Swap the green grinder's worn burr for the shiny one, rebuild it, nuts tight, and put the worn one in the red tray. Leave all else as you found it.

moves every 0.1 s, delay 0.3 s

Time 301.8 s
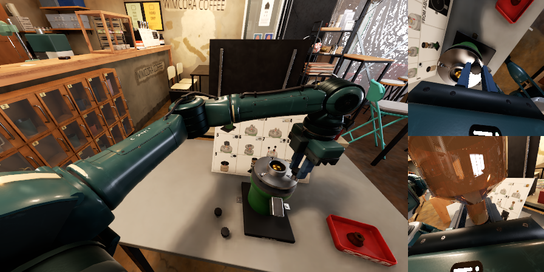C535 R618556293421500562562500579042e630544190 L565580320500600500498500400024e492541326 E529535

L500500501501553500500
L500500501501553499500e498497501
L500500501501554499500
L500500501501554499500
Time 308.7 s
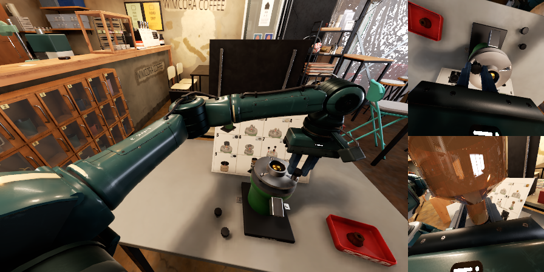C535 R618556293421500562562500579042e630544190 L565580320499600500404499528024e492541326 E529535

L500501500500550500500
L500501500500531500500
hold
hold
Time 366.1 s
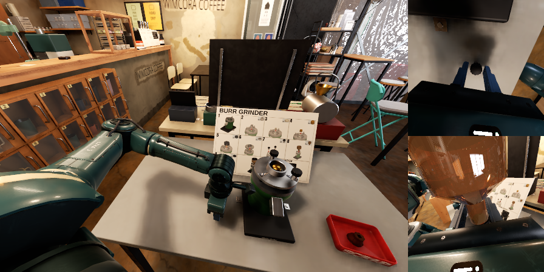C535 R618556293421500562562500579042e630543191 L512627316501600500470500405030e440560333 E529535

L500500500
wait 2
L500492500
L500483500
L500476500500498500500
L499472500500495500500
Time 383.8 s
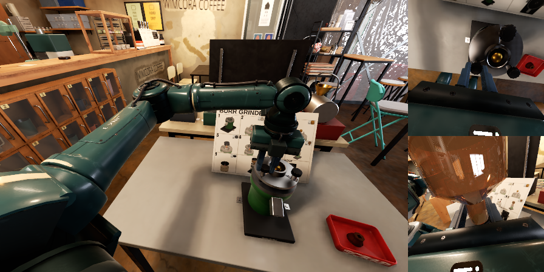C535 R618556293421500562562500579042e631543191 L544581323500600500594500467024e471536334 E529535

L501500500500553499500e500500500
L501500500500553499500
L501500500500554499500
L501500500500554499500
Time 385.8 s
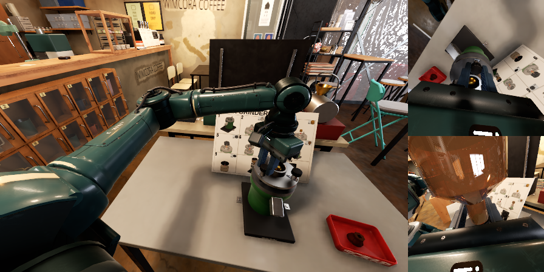C535 R618556293421500562562500579042e630543191 L544581323500600500469500595024e471540334 E529535

L500500500500477500510
L500500500500453500509
L500500500499446500500e500498500
L500500500499446500500
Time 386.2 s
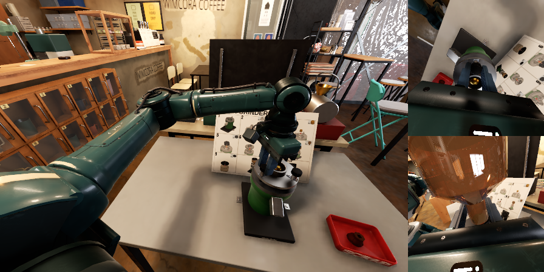C535 R618556293421500562562500579042e630543191 L544581323500600500478500598024e471541334 E529535

L500500500500445500500
L500500500500445500500e499497500
L500500500500446500500
L499500500500445500500
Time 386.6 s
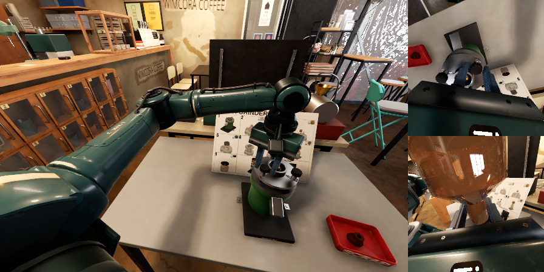C535 R618556293421500562562500579042e630543191 L544581323500600499417500556033e471541334 E529535

L499500500500445500500
L500500500500446500500e499496500
L500500500499446500500
L500499500499445500500
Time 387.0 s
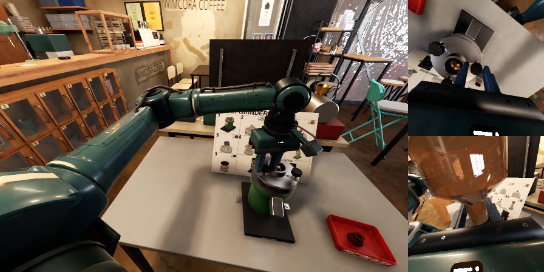C535 R618556293421500562562500579042e630543191 L544581323500600500403500476033e471540334 E529535

L500500500500445500500e499498500
L500500500500446500500
L500499500499446500500
L500500500499445500500e499496500
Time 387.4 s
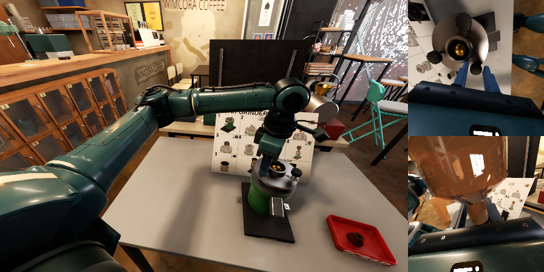C535 R618556293421500562562500579042e630543191 L544581323500600500453500412033e471539334 E529535

L500500500500445500500
L500500500500446500500
L500500500499446500500e499497500
L500500500499445500500
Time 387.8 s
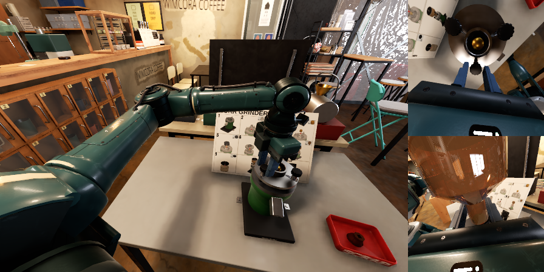C535 R618556293421500562562500579042e630543191 L544581323500600500533500406033e471538334 E529535

L500500500500445500500
L500500499500446500500e500494499
L500500500500446500500
L499499500500445500500
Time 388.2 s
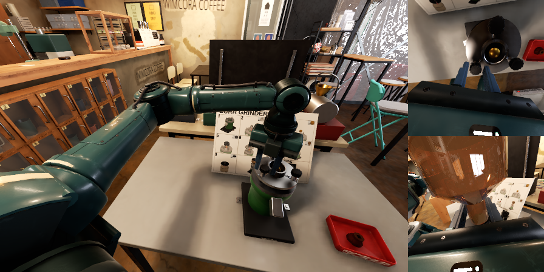C535 R618557293421500562562500579042e630543191 L544581323500600500592500461033e471537334 E529535

L499499500500445500500
L500500500500451500482
hold
L500500500500503500500
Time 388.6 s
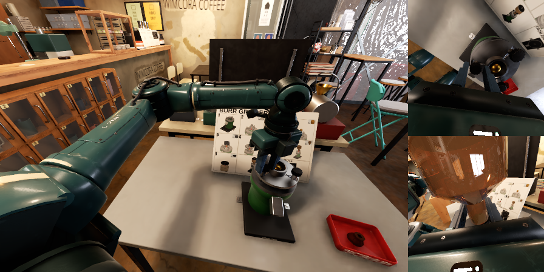C535 R618556293421500562562500579042e630543191 L544580323500600500591500542033e470534334 E529535

L500500500500528500500e500498500
L500500500500546500500
L500500500500553500500
L500500500500553500500
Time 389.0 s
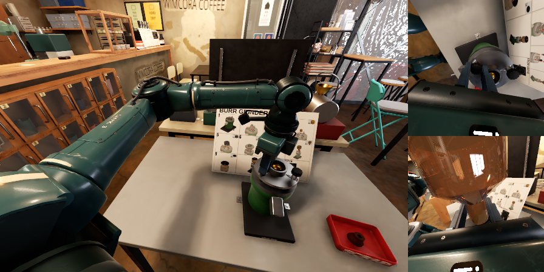C535 R618556293421500562562500579042e631543191 L544580323500600500568500573024e471534334 E529535

L500500500500553500500
L500500500500554500500e500502500
L501500500500554500500
L501500500500553500500
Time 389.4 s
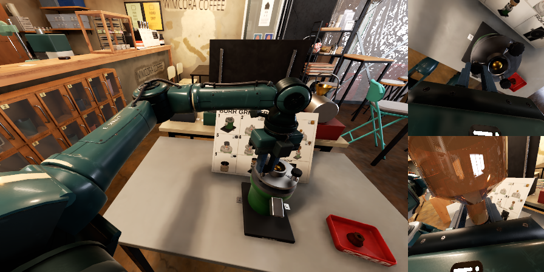C535 R618556293421500562562500579042e631543191 L544581323500600500600500507024e471536334 E529535

L501500500500553500500
L501500500500554500500e500500500
L501500500500554500500
L501500500500553500500
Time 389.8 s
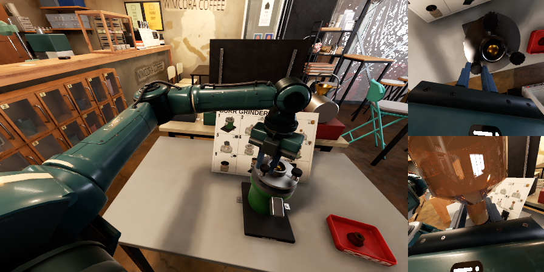C535 R618556293421500562562500579042e631543191 L544580323500600500574500432024e471537334 E529535

L501500500500553499500
L501500500500554499500
L501500500500554499500e501502500
L501500499501554500500
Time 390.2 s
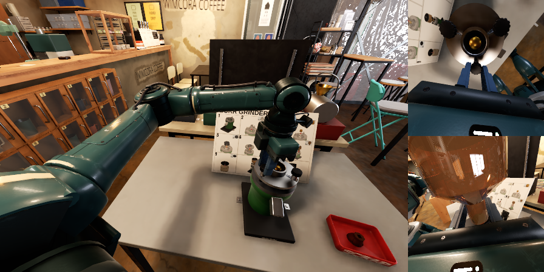C535 R618556293421500562562500579042e631543191 L544581323500600500501500400024e471538334 E529535

L501500499501553500500
L501500499500553499500
L501500499500554499500e500499500
L501500499500554499500
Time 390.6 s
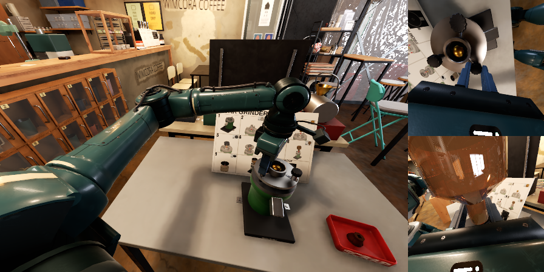C535 R618556293421500562562500579042e631543191 L544581323499600500428500431024e471539334 E529535

L501500499500554499500
L500500499500554499500
L500500499500554499500
L500500499500553499500
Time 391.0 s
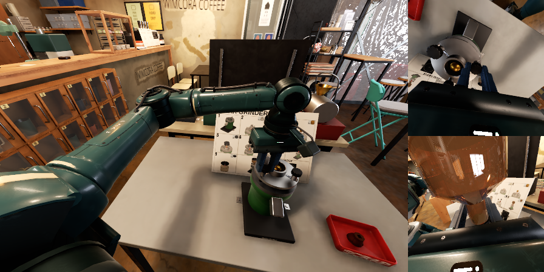C535 R618556293421500562562500579042e631543191 L544581323499600500400499505024e471540334 E529535

L500501499500553499500e500498500
L500501499500550500500
L500501500500531500500
L500500500500511500500
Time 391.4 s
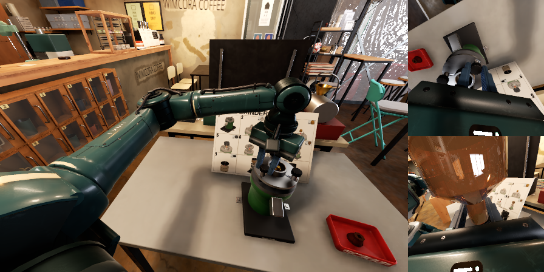C535 R618556293421500562562500579042e630543191 L544581323500600500435500576024e471541334 E529535

hold
hold
L500500500500477500510
L500500500499454500509
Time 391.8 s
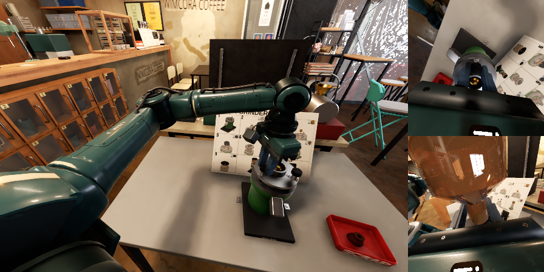C535 R618556293421500562562500579042e631543191 L544581323500600500478500598024e471540334 E529535

L500500500499446500500
L500500500500445500500e500498500
L500500500500445500500
L500500500500445500500e499496500
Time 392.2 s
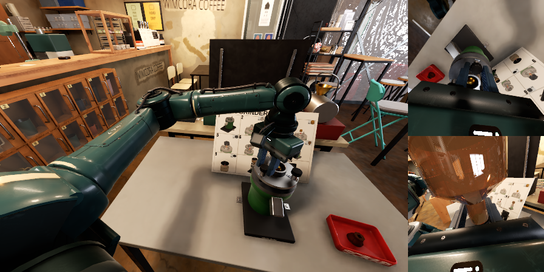C535 R618556293421500562562500579042e630543191 L544581323500600500447500585033e471541334 E529535

L500500500500445500500
L500499500500446500500
L499500500500446500500
L499501500499446500500e500497500
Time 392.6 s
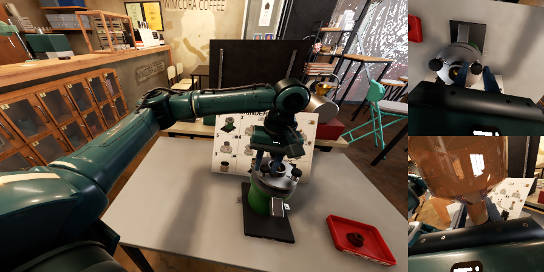C535 R618556293421500562562500579042e631543191 L544581323500600500401500517033e471540334 E529535

L500500500499445500500
L500499500500445500500
L500500500500446500500e499497500
L500500500500446500500
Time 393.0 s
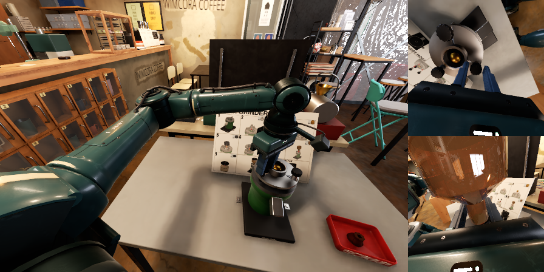C535 R618556293421500562562500579042e630543191 L544581323500600500421500439033e471539334 E529535

L500500500499445500500
L500500500499445500500e499497500
L500500500500446500500
L500499500500446500500
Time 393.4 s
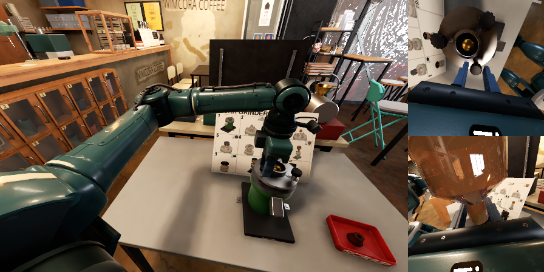C535 R618556293421500562562500579042e630543191 L544581323500600500492500400033e471538334 E529535

L500500499499445500500e498496500
L500500500499445500500
L500500500500446500500
L500500500500446500500
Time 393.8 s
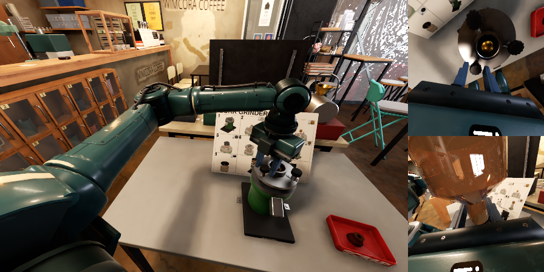C535 R618556293421500562562500579042e630543191 L544581323500600500568500427033e471538334 E529535

L500500500500445500500e498496500
L499500500500445500500
L499500500500446500500
L500500500500451500482e500494499
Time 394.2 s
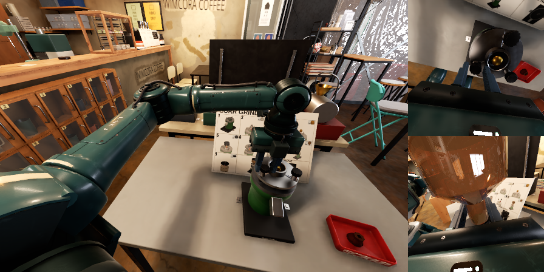C535 R618556293421500562562500579042e630543191 L544581323500600500600500501033e471536334 E529535

hold
L500499500500502500500
L500499500500528499500
L500499500500545500500
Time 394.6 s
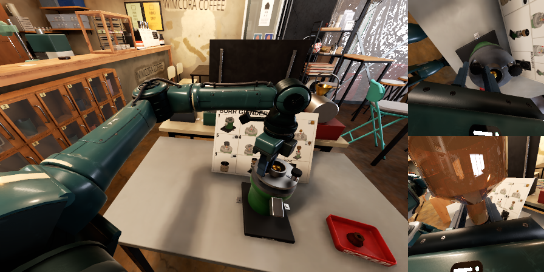C535 R618556293421500562562500579042e631543191 L544581323500600500569500573033e470534334 E529535

L500499500500552500500
L500499500500553500500
L500499500500553500500e501501500
L500499500500553500500
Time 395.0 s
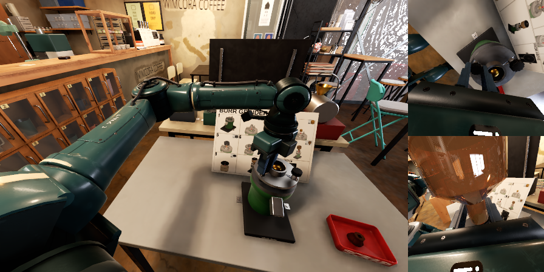C535 R618556293421500562562500579042e630543191 L544581323500600500588500547024e470535334 E529535

L500499500500553500500
L501499500500553500500
L501499500500553500500
L501499500500553500500e500500500
